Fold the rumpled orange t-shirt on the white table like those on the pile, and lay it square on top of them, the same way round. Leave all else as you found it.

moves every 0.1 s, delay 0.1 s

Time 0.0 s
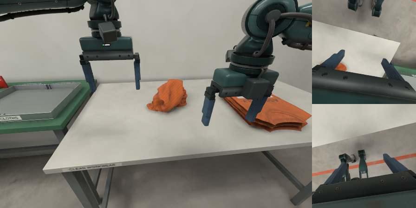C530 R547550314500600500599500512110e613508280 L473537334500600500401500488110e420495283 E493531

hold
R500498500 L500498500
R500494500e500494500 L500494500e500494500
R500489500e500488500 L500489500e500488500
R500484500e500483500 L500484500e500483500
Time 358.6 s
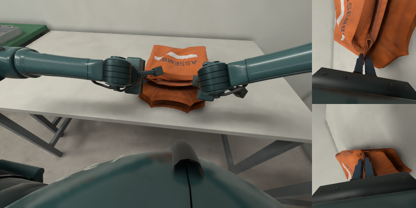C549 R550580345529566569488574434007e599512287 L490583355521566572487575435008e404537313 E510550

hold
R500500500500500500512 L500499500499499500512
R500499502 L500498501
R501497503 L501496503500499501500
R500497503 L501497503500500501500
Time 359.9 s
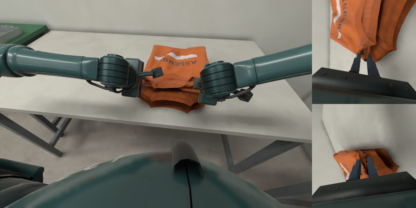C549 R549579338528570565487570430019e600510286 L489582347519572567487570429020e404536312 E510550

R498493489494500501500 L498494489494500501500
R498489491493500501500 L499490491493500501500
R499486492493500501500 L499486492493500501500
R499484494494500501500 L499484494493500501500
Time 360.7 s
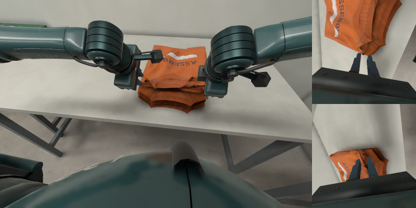C549 R548570331526581552485557419019e602504281 L488573340517582554485557419020e403529312 E510550

hold
hold
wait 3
R499497500e499495500 L500497500e501496500
R500491500e499490500 L500491500e501490500
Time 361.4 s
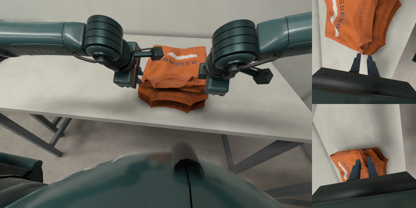C549 R548569331526582552485556419019e602503281 L488571340517583554485556418020e404527312 E510550

R500485500e500484500 L501485500e501484500
R500480500e500480500 L501480500e500480500
R500475500e500477499 L500475500e500478500
R500473500e501476498 L499473500e500477500
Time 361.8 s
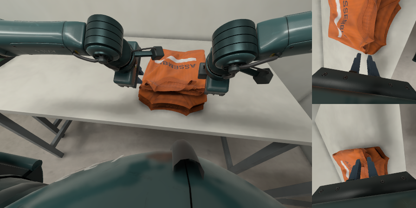C549 R547568331526582552485556419019e602503280 L488571340517583554485556418020e404527312 E510550

R500476500e500478499 L500476500e500477500
R500479500e500480500 L500480500e500479500
R500479500e500480500 L500480500e500480500
R500480500e500480500 L500480500e500480500
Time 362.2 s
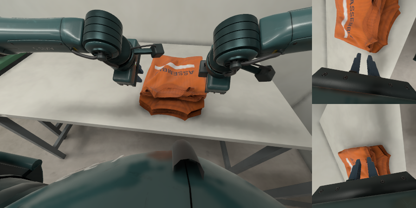C549 R547567331526582552485556419019e602501280 L488569340517583554485556418020e404525312 E510550

R500480500e500480500 L500480499e500480500
R500481500e500480501 L500481500e500480500
R500479500e500478500 L500479500e500479500
R500479500e500478500 L500479500e500479500
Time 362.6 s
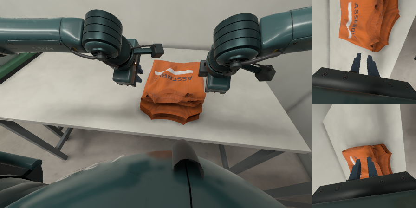C549 R547567331526582552485556419019e602501280 L488569340517583554485556418020e404525312 E510550

R500478500e500478500 L500478500e500478500
R500478500e500478500 L500478500e500478500
R500479500e500479500 L500478500e500478500
R500480500e500479500 L500479500e500479500
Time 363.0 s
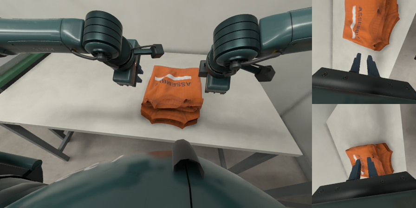C549 R547567331526582552485556419019e602501280 L488570340517583554485556418020e404525312 E510550

R500482500e500480501 L500482500e500480500
R500486500e499482502 L500487500e500483501
R500493500e500490502 L500493500e500490501
R500498500
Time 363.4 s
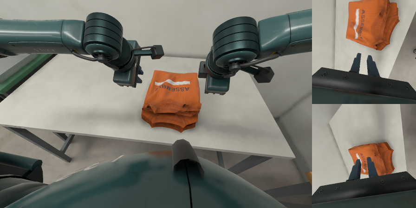C549 R548568331526582552485556419019e602503280 L488571340517583554485556418020e404527312 E510550

hold
hold
hold
L500499500
R498504502498500501503
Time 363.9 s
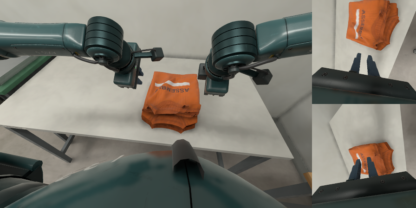C549 R548569331526582552485556419019e602503281 L488571340517583554485556418020e404527312 E510550

R495511507496499504500
R492520512493498506503
R491528516490498509500
R489534518488498510505
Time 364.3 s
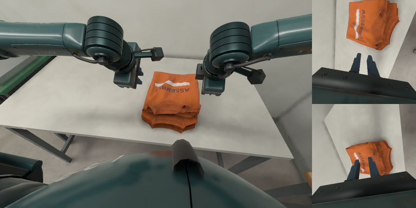C549 R546573334521586547483551416025e602507283 L488571340517583554485556418020e404527312 E510550

R490535518488498510500
R492535517488497509500
R494535515487498507500
R495537514485498504504
